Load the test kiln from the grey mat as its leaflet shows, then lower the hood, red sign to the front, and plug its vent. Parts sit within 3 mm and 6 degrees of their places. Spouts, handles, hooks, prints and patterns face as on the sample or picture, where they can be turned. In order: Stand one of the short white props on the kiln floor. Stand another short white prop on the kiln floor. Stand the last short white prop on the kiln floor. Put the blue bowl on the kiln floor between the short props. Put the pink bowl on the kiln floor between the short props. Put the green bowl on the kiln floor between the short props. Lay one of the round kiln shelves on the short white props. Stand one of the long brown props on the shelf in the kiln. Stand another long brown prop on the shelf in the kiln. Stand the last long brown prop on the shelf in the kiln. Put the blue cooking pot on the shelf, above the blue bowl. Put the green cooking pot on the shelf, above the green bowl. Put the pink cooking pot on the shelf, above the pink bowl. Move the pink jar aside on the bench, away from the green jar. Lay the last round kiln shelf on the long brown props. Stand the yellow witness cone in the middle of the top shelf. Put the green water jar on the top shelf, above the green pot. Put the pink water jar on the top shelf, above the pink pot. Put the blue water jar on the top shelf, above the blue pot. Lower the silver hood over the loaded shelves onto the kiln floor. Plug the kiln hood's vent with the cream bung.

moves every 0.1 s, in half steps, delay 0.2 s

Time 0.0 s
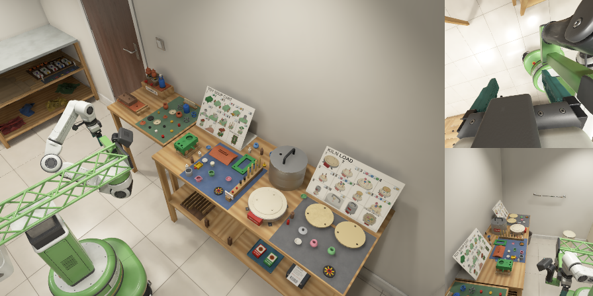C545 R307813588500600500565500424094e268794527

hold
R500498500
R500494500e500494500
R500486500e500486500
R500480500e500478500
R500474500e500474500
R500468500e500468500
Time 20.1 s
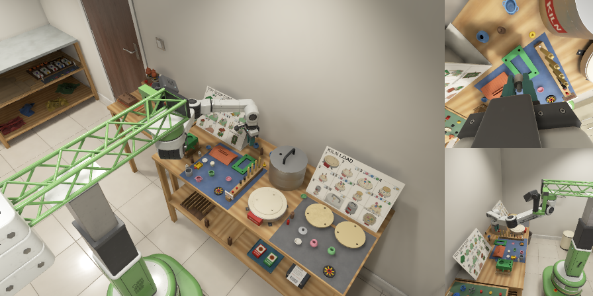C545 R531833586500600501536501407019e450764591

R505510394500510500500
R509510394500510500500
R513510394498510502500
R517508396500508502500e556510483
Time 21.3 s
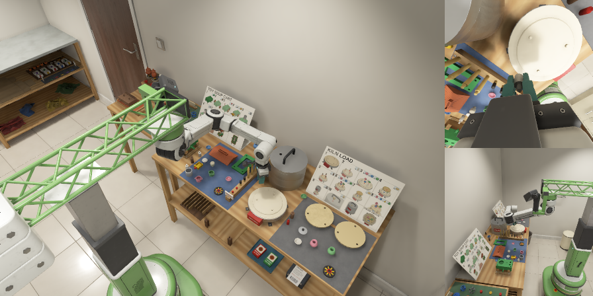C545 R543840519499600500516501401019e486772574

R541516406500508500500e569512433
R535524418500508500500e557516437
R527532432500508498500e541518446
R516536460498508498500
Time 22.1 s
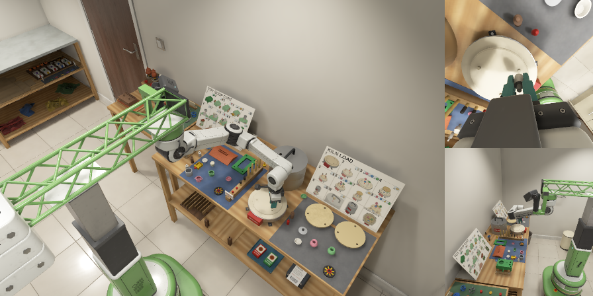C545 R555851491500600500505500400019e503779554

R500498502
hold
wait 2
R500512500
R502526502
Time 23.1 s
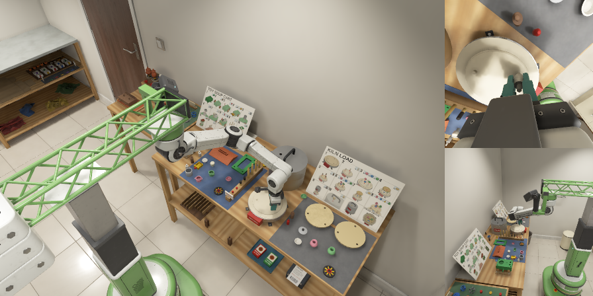C545 R555856491500600500505500400019e503782553

R500512500
hold
hold
hold
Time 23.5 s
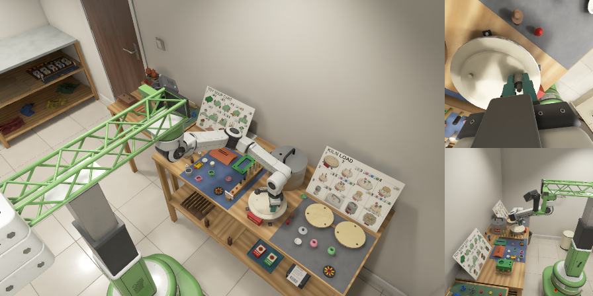C545 R555858491500600500505500400019e502783553

hold
R500502500500500500510
hold
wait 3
R500498500
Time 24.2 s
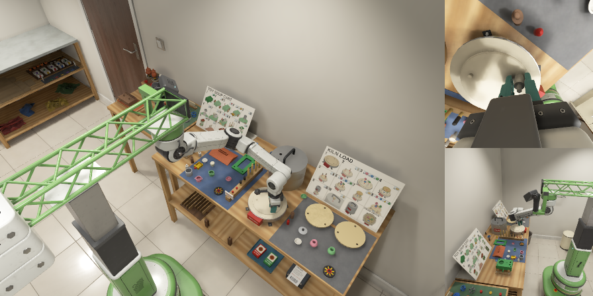C545 R555859491500600500505500400029e502783553

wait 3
R500478500e504484506
R500458500e506474510
R498446500500496500500e504474512
R496448504500488500504e500478514
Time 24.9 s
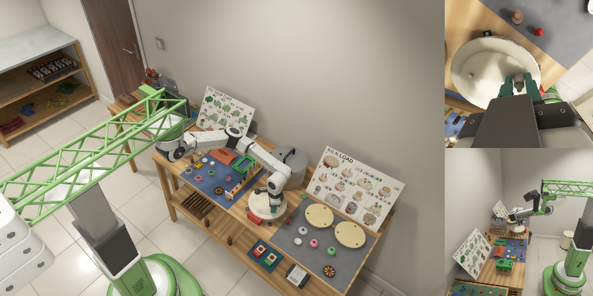C545 R555856492500600500505500400029e503780554

R484456516500478500500e488484524
R470470534500470500500e472492538
R451484556500466500500e449500554
R437492571500466500500e429506565
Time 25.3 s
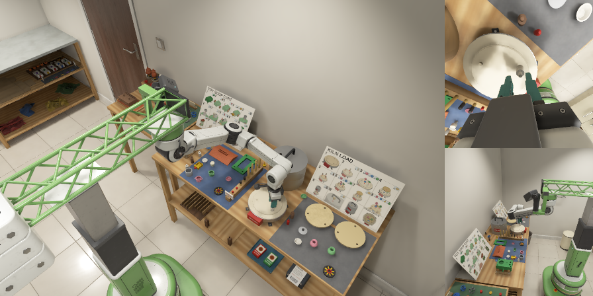C545 R551845495500600500520500402033e500777559

R429498577500466500500e417508567
R429502579500466502500e409508563
R429504581500466502500e403508557
R429506581500464500500e400506551
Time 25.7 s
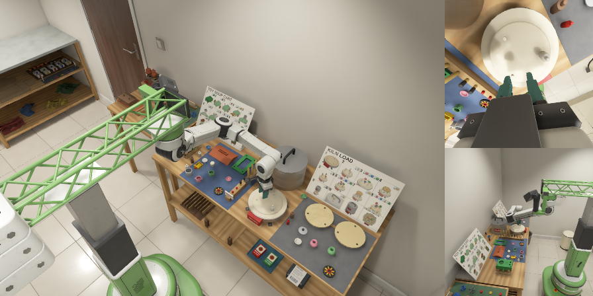C545 R537844512500600500545500410033e483778574

R427506579500462500500e396504545
R429506579500462502500e394502539
R429506581500464502500e390502531
R429506581500464500500e388498523
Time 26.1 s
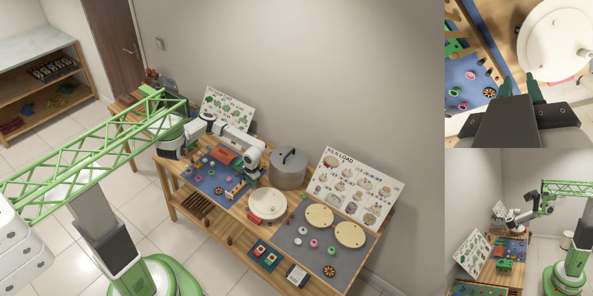C545 R524846527500600500565500424033e460779584

R429506579500462500500e388494517
R429506579500462500500
R429506579500462502500
R429506581500462502500
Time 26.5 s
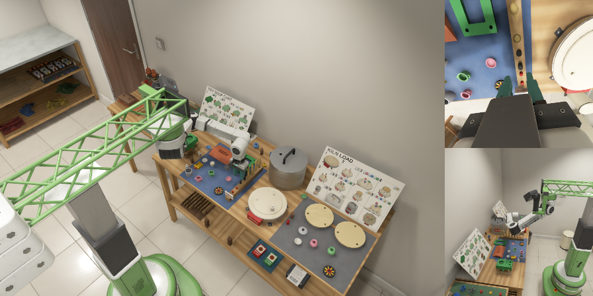C545 R507847547501600500585499448033e435779588

R429506581502464500500e398486489
R429506579502464500500e404484485
R429506579500462500500e410486479
R429506581500462500500
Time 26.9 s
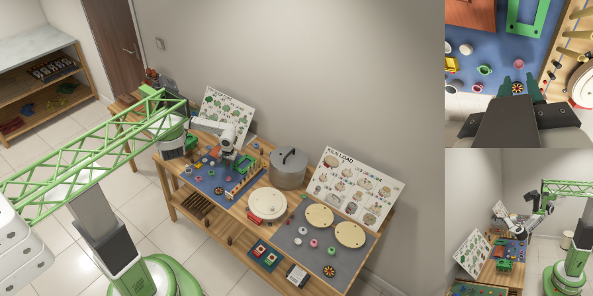C545 R493848562500600500596500470033e412777586

R429504581500462500500
R429504579500462500500
R429506579500462500500e440490471
R429506579500464502500
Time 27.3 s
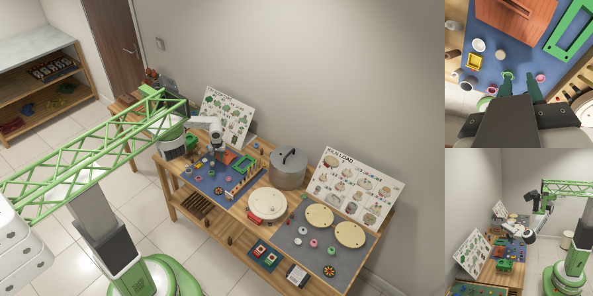C545 R478850580500600500600500499033e395775579

R429506581500466502500
R429510581500468500500
R433516575502468500500e470500480
R439520567502466500500e480504484
